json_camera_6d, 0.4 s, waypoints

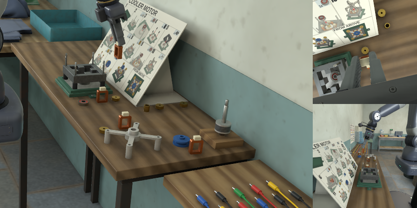R -111 -194 1573, 21 84 50, 44 37 -82, 17. Camera 1442, 10 -92 -37
{"arm": {"position": [-0.111, -0.194, 1.573], "rotation": [0.870, -0.394, 0.296, 0.445, 0.370, -0.816], "gripper": 0.017}}

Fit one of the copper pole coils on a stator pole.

{"arm": {"position": [-0.188, -0.242, 1.644], "rotation": [0.869, -0.394, 0.299, 0.448, 0.371, -0.813], "gripper": 0.000}}
